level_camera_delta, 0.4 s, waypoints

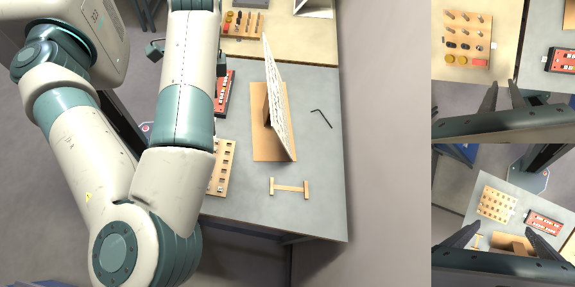R -42 466 337, 0 100 0, -5 0 100, 128. L -49 620 897, 0 100 0, 6 0 -100, 30. Base. Camera 1540, -5 89 45, 100 5 0

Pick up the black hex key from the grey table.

R637489527499535497442 L500500500 B500500500
